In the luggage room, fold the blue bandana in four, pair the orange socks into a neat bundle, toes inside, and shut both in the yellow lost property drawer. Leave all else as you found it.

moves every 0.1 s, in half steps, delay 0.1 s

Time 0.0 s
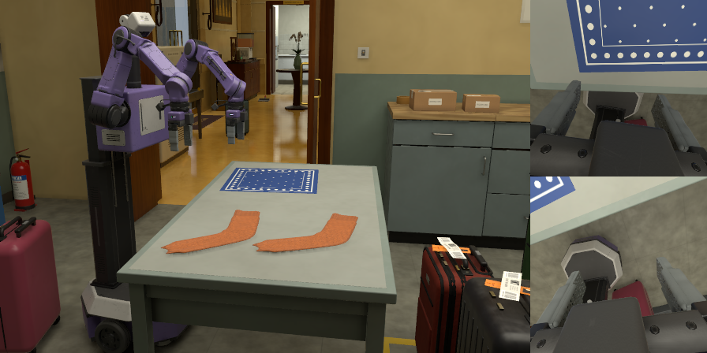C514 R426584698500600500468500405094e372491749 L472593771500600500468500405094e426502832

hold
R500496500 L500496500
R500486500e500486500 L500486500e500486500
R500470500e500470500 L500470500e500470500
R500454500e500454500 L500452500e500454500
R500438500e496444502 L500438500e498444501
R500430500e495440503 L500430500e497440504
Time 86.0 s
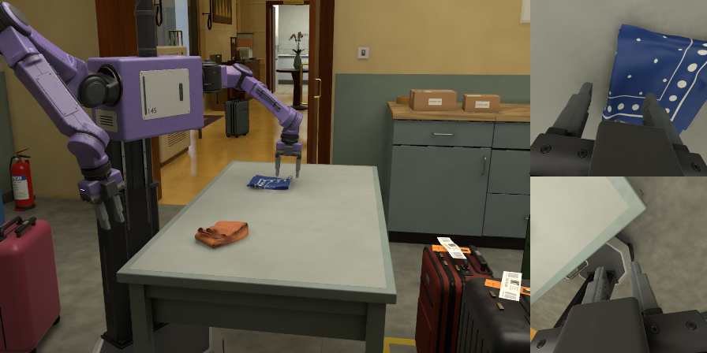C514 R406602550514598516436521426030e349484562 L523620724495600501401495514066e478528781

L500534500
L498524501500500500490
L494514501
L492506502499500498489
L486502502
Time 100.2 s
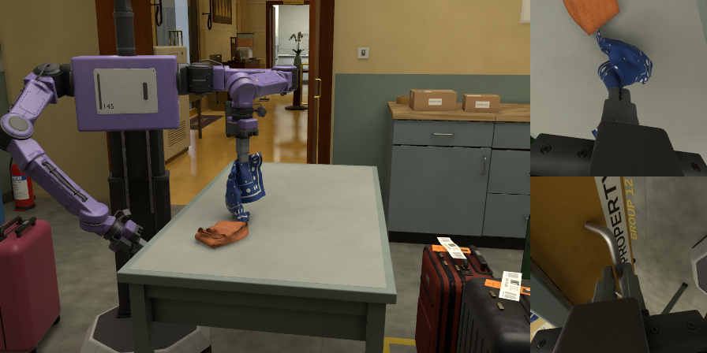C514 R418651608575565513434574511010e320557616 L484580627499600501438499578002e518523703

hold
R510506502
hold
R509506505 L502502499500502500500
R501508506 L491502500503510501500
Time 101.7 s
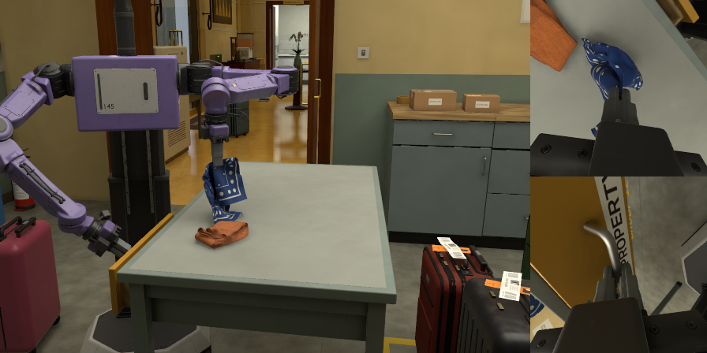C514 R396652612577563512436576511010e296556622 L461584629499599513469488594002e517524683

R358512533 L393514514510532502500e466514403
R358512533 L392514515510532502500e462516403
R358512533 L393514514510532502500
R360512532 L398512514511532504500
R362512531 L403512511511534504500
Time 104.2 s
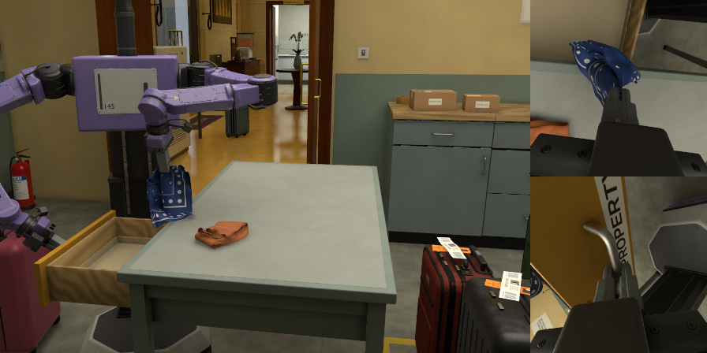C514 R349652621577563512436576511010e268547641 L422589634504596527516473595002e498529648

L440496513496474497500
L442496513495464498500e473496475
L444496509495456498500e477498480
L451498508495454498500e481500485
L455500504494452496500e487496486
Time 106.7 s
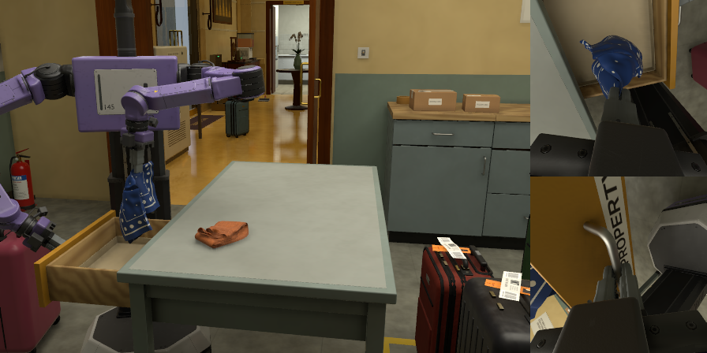C514 R349652621577563512436576511010e267548641 L401590633491599505416489553002e488522640

hold
hold
hold
hold
hold
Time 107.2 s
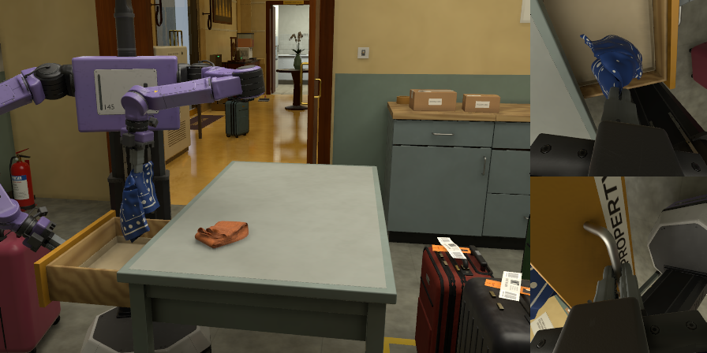C514 R349652621577563512436576511010e267548641 L401590633491599505416490553002e488522640

hold
hold
hold
hold
hold
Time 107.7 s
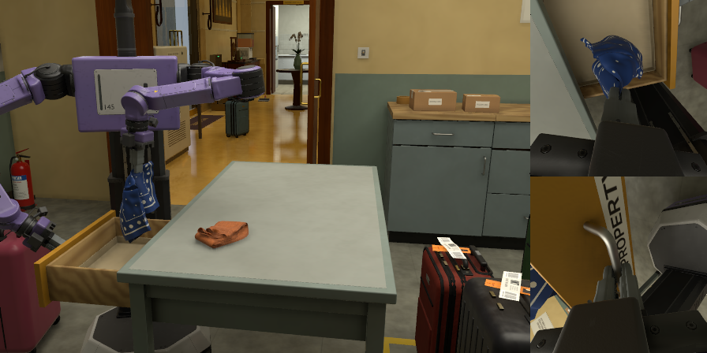C514 R349652621577563512436576511010e267548641 L401590633491599505416490553002e488522640

hold
hold
hold
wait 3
L492500506500488500500
L487502511500476500500
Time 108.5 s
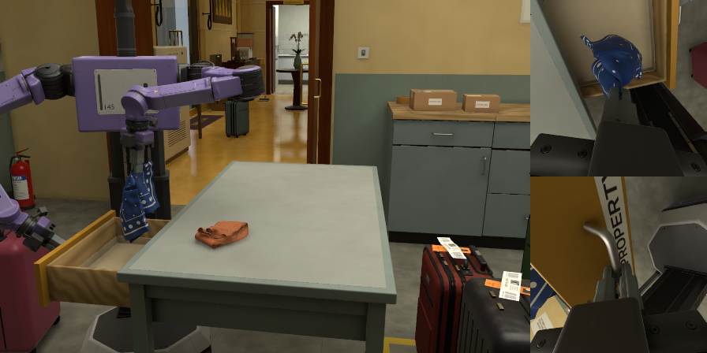C514 R349652621577563512436576511010e267548641 L401590633491599505415489552002e488522640

L484502517500464500500
L480502519500460500500e485492492
L478502519500458500500e487494491
L478504519500458500500
L479506521500456500500
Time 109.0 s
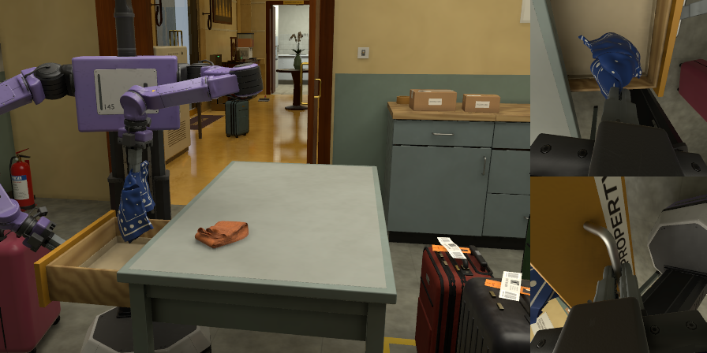C514 R349652621577563512436576511010e268547641 L398590637490599503405490530002e486520638

L477508522500456500500
L477510522500454500500
L477512522500454500500e473494486
L478514519502458499500e478500486
L480518514500462500500
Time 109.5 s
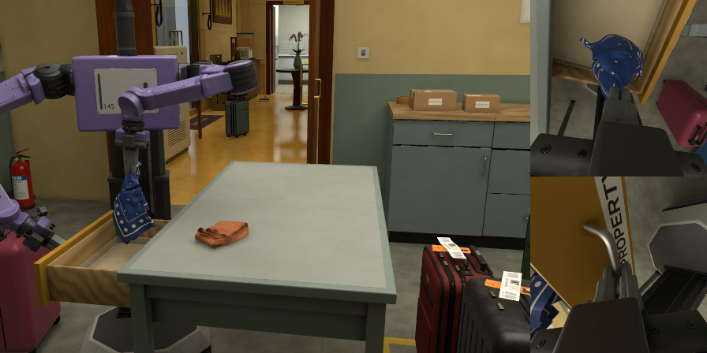C514 R348652621577563512436576511010e268547641 L395592641490599500401490501002e482518636

L480522505500466500500
L483530493500470500500
L483538479500476500500
L483544466500482500500
L481548451500488500500e484534490
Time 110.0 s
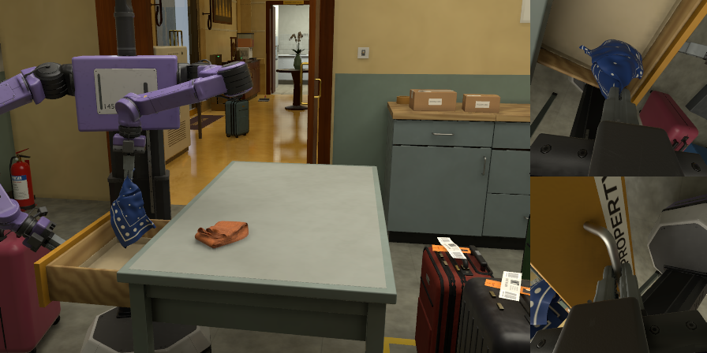C514 R348652621577563512436576511010e268547641 L392598639490599498402490483002e478520634

L480552441e485538492
L480554430500496500500e483546493
L478558422e479548493
L480560421
L480560425
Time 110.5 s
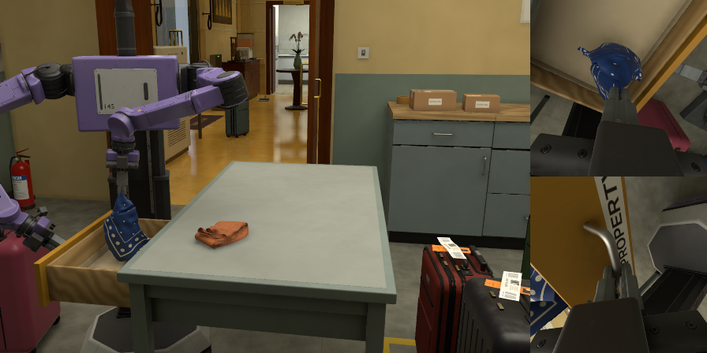C514 R348652621577563512436576511010e268547641 L389608627490599498403490479002e474528632

L482560431
L483558437
L484554448
L486546458e479536499
L487540469
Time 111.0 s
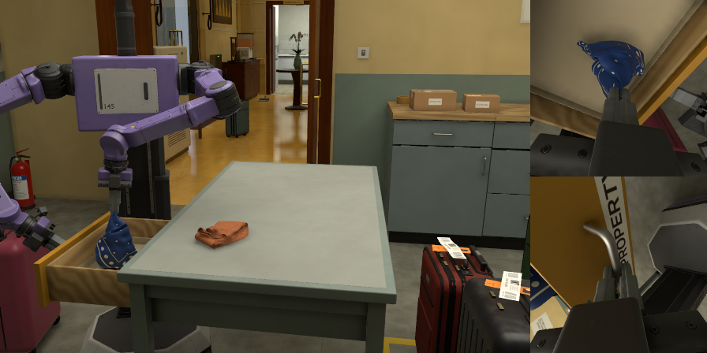C514 R348652621577563512436576511010e268547641 L386619615490599498403490480002e468534631

L489534477
hold
L492514493
hold
hold
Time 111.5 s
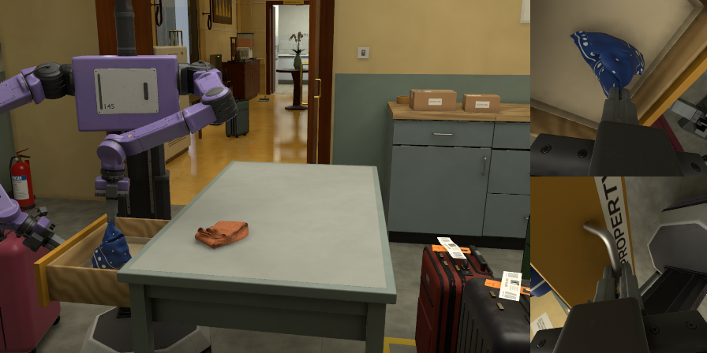C514 R348652621577563512436576511010e268547641 L385623612490599498403489479002e466538631

L497500499
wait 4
L477506502500502500500
L456514506499504498500
L441522506501508497500
L438526505501512497500e439528494
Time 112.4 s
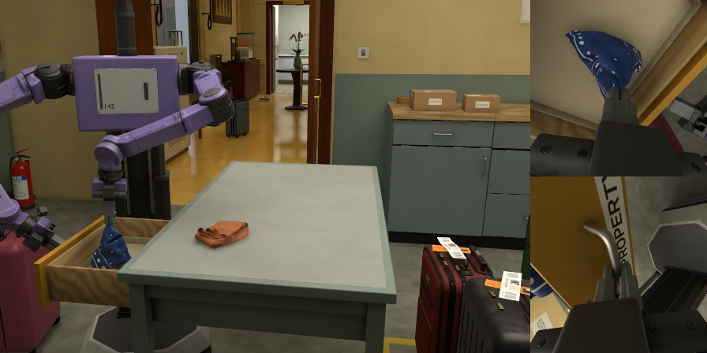C514 R348652621577563512436576511010e268547641 L381625613490599498402490481002e462539630

L450528502501516497500
L462532500499520498500
L479534497499526498500
L490538494499530498500
L500540491499538498500
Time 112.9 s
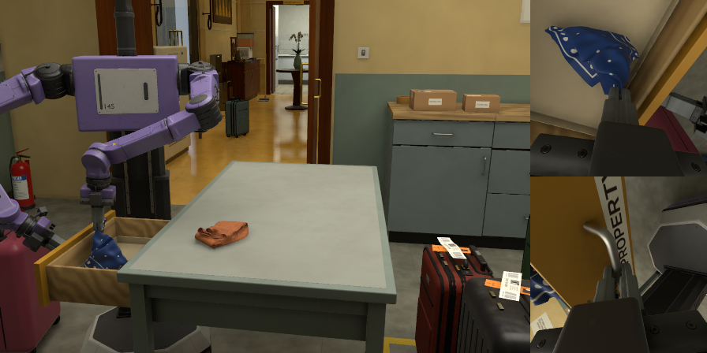C514 R348652621577563512436576511010e268547641 L374631613492600499401492495002e454544629

L506542490501542497500
L512544488499546498500e495530509
L515546484501546497500e496532511
L523548478499546498500e502532513
L533548471498544496500e503526510
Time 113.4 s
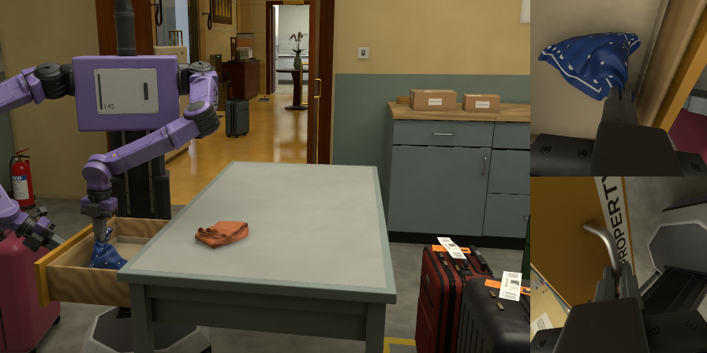C514 R348652621577563512436576511010e268547641 L377639610493600502403493523002e453549631

L543548464498542496500e510524511
L551548458498540496500e511522510
L552546457499536498500e514522511
L552544457499532498500e512522512
L551544458499528498500
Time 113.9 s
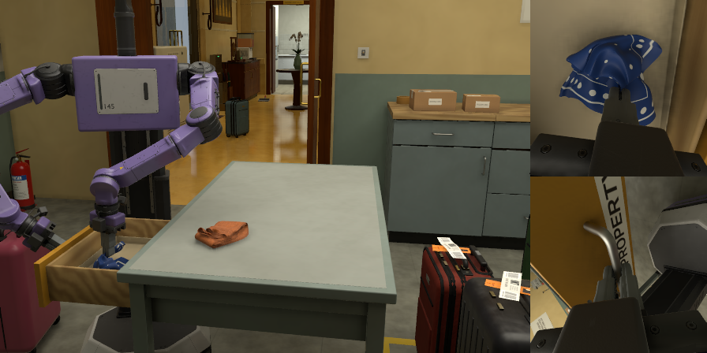C514 R348652621577563512436576511010e268547641 L386648603495600503412494547002e455553633

L549542459499526498500
L547540460500522500500
L543536461500520500500
L531526472
hold
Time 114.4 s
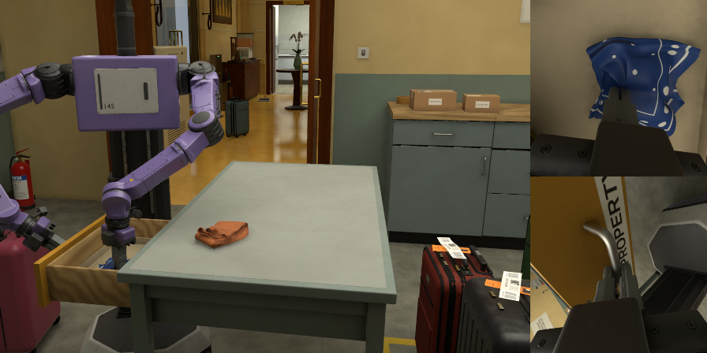C514 R348652621577563512436576511010e268547641 L395655596495600504419494559002e456557635

hold
L501502497
hold
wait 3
L486476509500498500500
L476452520500496500500e515478490
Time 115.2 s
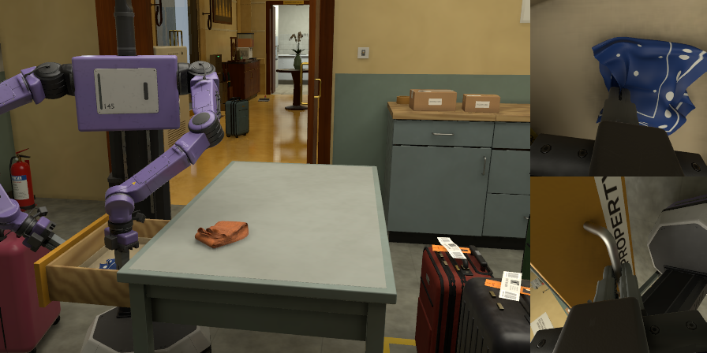C514 R348652621577563512436576511010e268547641 L396656595496600503420494560002e456557635

L466432530500492500500e520466486
L460424537499488498500e515464486
L453420540500486500500
L446418544502484499500
L441418548502482499500
